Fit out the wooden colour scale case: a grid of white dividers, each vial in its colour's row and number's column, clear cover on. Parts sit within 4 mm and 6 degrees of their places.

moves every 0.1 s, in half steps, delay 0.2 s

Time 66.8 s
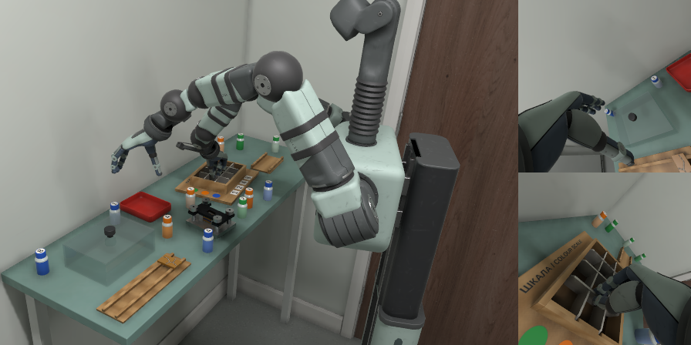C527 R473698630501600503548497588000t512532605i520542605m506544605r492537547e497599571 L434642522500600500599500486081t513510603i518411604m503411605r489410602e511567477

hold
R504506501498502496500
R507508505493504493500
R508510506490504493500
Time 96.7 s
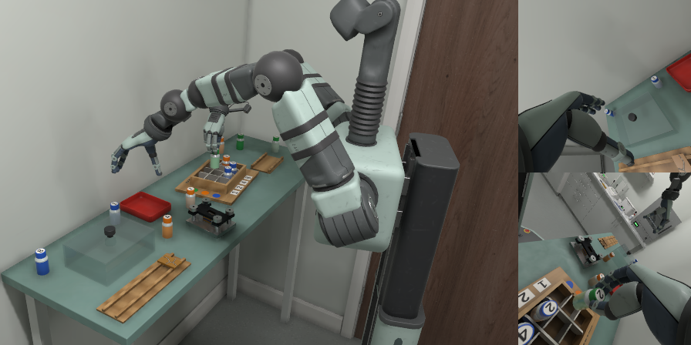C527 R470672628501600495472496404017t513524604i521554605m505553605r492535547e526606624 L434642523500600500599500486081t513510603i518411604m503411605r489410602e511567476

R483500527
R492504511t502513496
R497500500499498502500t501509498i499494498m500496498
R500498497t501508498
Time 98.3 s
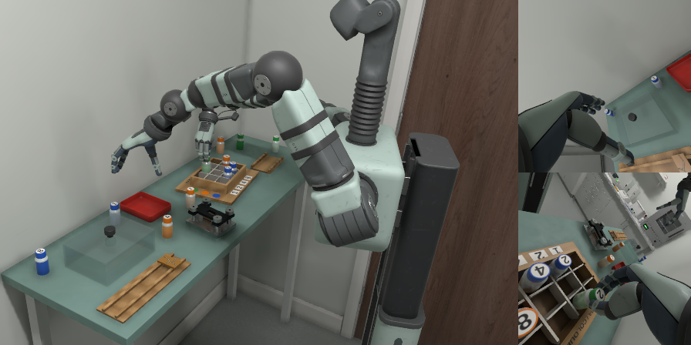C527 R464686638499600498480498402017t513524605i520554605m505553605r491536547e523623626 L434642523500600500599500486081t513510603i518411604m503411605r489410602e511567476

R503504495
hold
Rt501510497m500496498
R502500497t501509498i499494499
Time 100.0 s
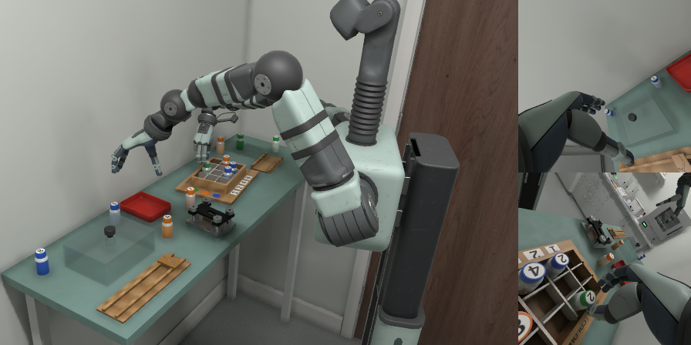C527 R461685634499600499474498404034t513516604i520562605m506562605r491535551e522619625 L435642523500600500599500486081t513510603i518411604m503411605r489410602e511567476

R441494420500538500500
R443498421499538502500
R442496423500538503500r500500501
R440496422502538501500
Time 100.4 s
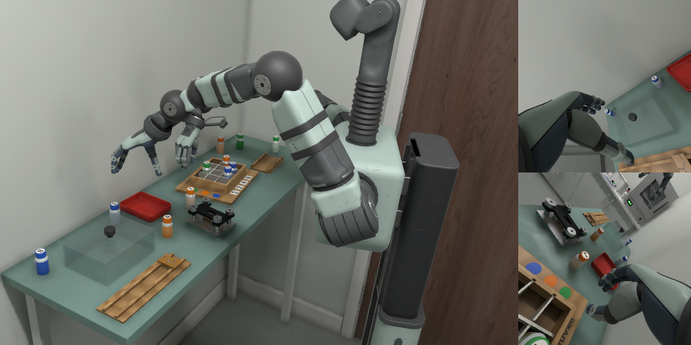C527 R448684617499600499449498414034t513516604i520563605m506562605r492534555e514606615 L434642522500600500599500486081t513510603i518411604m503411605r489410602e511567476

R439496420500538500500
R439498420499538502500e474482453
R440498422500538503500e474486453
R440498422500536503500
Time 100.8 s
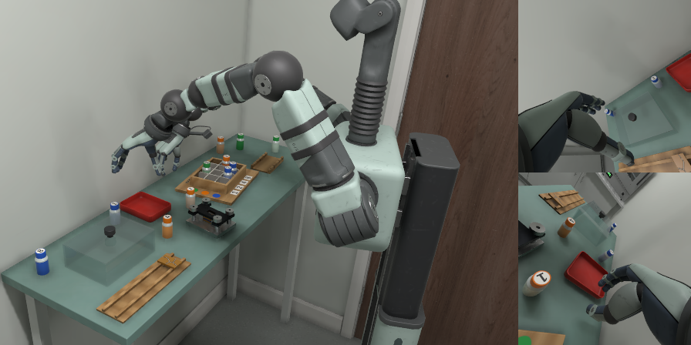C527 R436683603499600499429498430034t513516604i520563605m506562605r492534555e510600606 L434642522500600500599500486081t513510603i518411604m503411605r489410602e511567477

R441496420499536502500
R441498420499538502500
R440498422500538500500
R437500422502536501500
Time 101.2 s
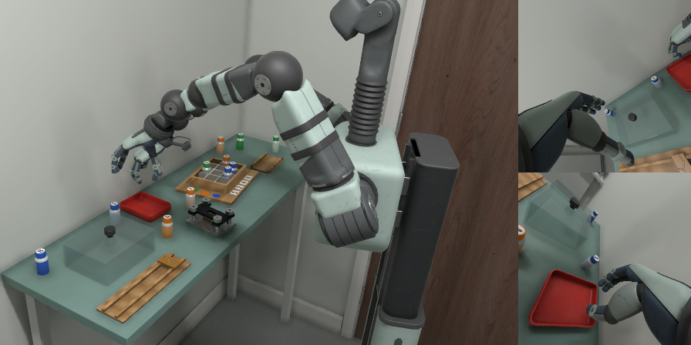C527 R423683586497600499412497452034t513516604i520563605m506562605r492534555e504597595 L434642522500600500599500486081t513510603i518411604m503411605r489410602e511567477

R442504425500536503500
R454516436499532502500
R466522454499524502500
R484524474500516500500
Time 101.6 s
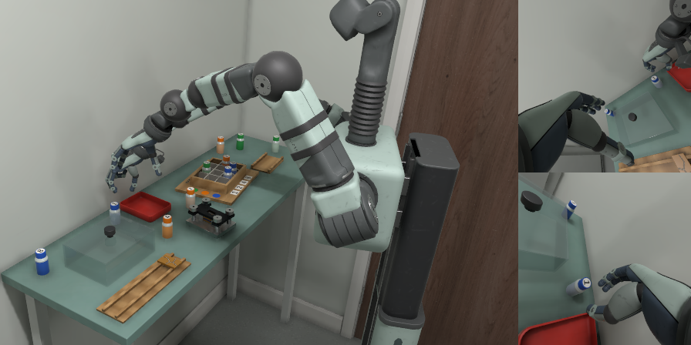C527 R410684570497600499403497477034t513516604i520563605m506562605r492534555e498600580 L434642522500600500599500486081t513510603i518411604m503411605r489410602e511567477

R495520489502508501500
R501510498
hold
R503498500500500500500
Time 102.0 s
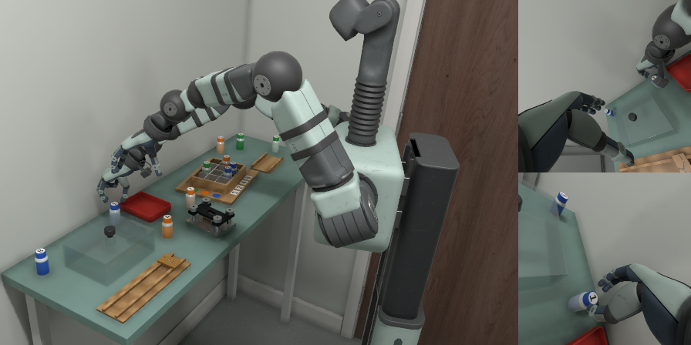C527 R406690565497600500401497487034t513516604i520563605m506562605r492534555e495606573 L434642522500600500599500486081t513510603i518411604m503411605r489410602e511567477

R503498500
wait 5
R506508499
R507518500
R507522500
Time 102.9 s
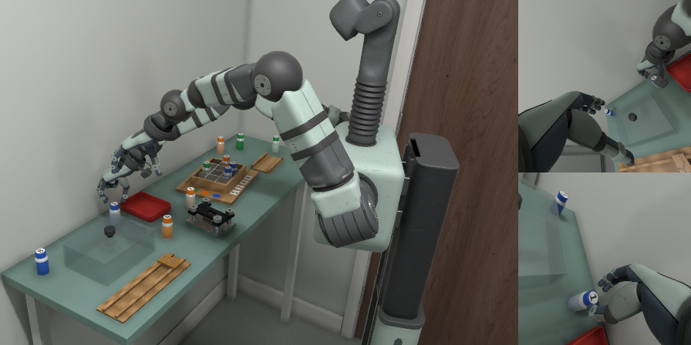C527 R406690565497600500401497487034t513516604i520563605m506562605r492534555e495606573 L434642522500600500599500486081t513510603i518411604m503411605r489410602e511567477

R504516501
R503506500
hold
R504498498
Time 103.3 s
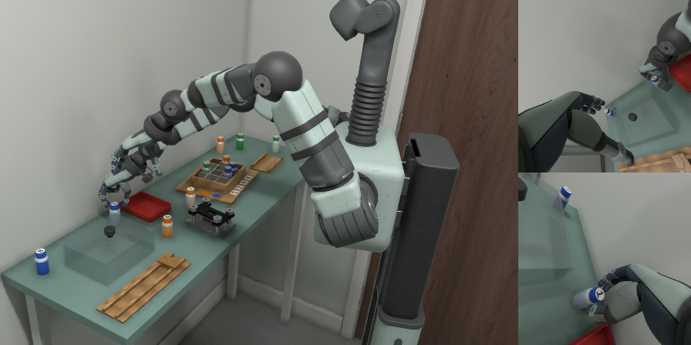C527 R407694566497600500401497487034t513516604i520563605m506562605r492534555e494608574 L434642522500600500599500486081t513510603i518411604m503411605r489410602e511567477

hold
Rt500501500i500499500m500498500
Rt500505500i500495500m500494500
Rt500508500i500492500
Rt500504500i500496500m500494500
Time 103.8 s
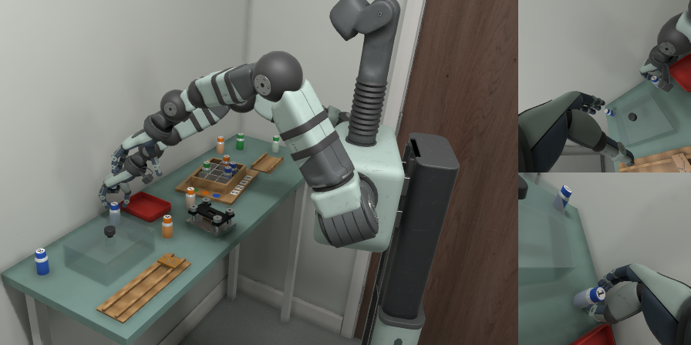C527 R407694566497600500401497487033t513516604i520562605m506562605r492534555e494608574 L434642522500600500599500486081t513510603i518411604m503411605r489410602e511567477

Rt500504500i500495500m500495500
Rt499503500i500496500
Rt499501500m500499499
Rt500506498i500498499m499496498
